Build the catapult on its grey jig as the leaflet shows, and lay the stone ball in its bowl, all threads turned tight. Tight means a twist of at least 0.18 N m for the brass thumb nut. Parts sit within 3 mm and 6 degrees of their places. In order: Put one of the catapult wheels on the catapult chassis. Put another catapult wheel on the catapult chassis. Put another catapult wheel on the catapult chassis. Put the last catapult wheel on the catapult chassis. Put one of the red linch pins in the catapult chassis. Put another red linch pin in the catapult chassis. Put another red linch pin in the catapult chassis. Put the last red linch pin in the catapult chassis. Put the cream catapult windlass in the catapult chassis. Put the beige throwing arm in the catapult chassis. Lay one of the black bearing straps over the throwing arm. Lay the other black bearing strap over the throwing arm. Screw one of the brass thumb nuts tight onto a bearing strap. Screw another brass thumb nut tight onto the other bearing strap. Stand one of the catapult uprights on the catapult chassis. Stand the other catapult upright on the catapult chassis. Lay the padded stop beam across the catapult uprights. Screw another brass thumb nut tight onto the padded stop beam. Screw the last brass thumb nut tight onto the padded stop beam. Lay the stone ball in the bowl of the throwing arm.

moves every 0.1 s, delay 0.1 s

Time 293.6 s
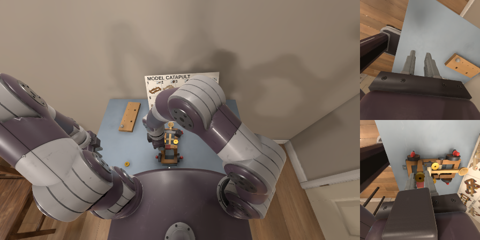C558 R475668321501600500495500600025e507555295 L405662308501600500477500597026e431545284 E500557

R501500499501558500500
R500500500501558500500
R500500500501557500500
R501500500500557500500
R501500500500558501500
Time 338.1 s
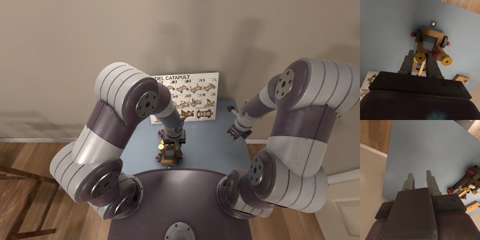C558 R563662328501600500419501441034e554544295 L493670321500600501401500483033e476549296 E500557

L499499499500442500500
L499499500500442500500
L500500499500442500500
L500500499500442500500
L499499499500445500500
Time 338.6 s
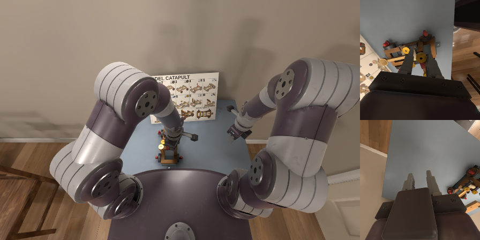C558 R563662328501600500419501441034e554544295 L493670321500600500469501405033e475549296 E500557

L499499499500449500500
L499500499501462500500
L500500499501482500500
L500499499500496500467
hold
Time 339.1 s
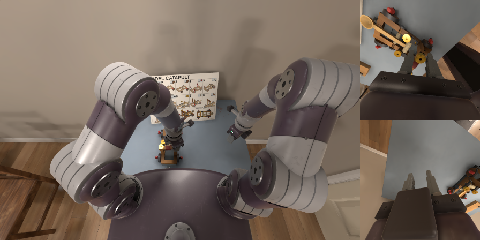C558 R563662328501600500419501441034e554544295 L493670321500600501543501410033e476549296 E500557

hold
hold
L499499499500511500500
L499500499500529500500
L499500499500545500500
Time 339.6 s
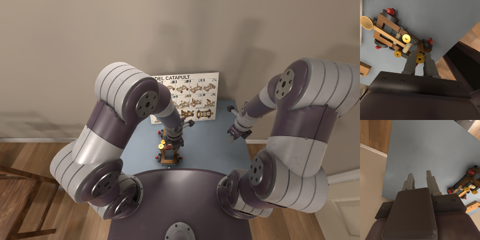C558 R563662328501600500419501441034e554544295 L493670321500600501537501407023e476549296 E500557

L499500500500554500500
L499500500500557500500
L499500500501558500500
L499500500501558500500
L499500500501559500500
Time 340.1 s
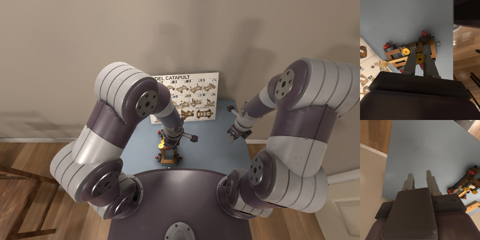C558 R563662328501600500419501441034e554544295 L493670321501600500445501417023e475549296 E500557

L499500500501558500500
L499500500501558501500
L499500500501558501500
L499500500500558501500
L499500500500558501500
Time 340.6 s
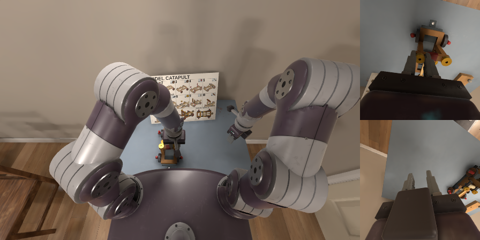C558 R563662328501600500419501441034e554544295 L493670321501600501401501510023e475549296 E500557

L499500500501558500500
L499500500501558500500
L499500500501559501500
L499500500501558501500
L499500501501558500500
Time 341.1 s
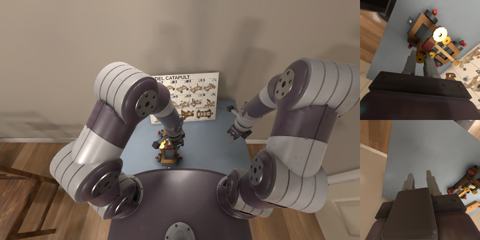C558 R563662328501600500419501441034e554544295 L493670321501600500464500593023e475549297 E500557

L499500501501558500500
L500500500502558500500
L500500500502559500500
L500500500501558500500
L499500500501557500500
